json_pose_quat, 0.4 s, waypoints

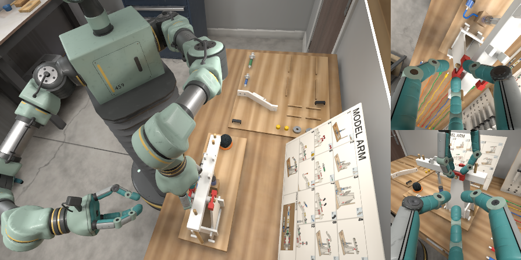R 545 -158 250, 27 94 -22, 80 -35 -49, 20, tips 0 -18 146, 15 9 147, -16 9 147. L 579 -37 243, 0 0 -100, -24 97 1, 25, tips 0 21 147, 18 -10 147, -18 -10 146. Base. Camera 814 -60 799, -55 20 -81, 51 85 -13
{"right": {"position": [0.545, -0.158, 0.250], "rotation": [0.490, -0.726, -0.291, -0.385], "gripper": 0.020, "thumb": [0.000, -0.018, 0.146], "index": [0.015, 0.009, 0.147], "middle": [-0.016, 0.009, 0.147]}, "left": {"position": [0.579, -0.037, 0.243], "rotation": [0.001, 0.119, -0.993, -0.002], "gripper": 0.025, "thumb": [0.000, 0.021, 0.147], "index": [0.018, -0.010, 0.147], "middle": [-0.018, -0.010, 0.146]}, "base": [0.000, 0.000, 0.000]}

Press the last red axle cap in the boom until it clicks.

{"right": {"position": [0.544, -0.158, 0.250], "rotation": [0.489, -0.726, -0.291, -0.385], "gripper": 0.019, "thumb": [0.000, -0.017, 0.146], "middle": [-0.015, 0.009, 0.147]}, "left": {"position": [0.579, -0.037, 0.228], "gripper": 0.026, "middle": [-0.018, -0.011, 0.147]}}
